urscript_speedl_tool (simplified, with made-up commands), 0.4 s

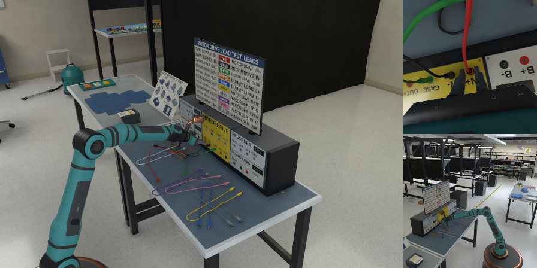R -15 994 1838, 73 51 45, -52 0 85, 21. Camera 1070, -1 46 89, 100 2 0

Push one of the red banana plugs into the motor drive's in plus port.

speedl(in_tool([0.001, 0.003, -0.007, 0.00, 0.00, 0.00]), a=5)
rq_move(207)
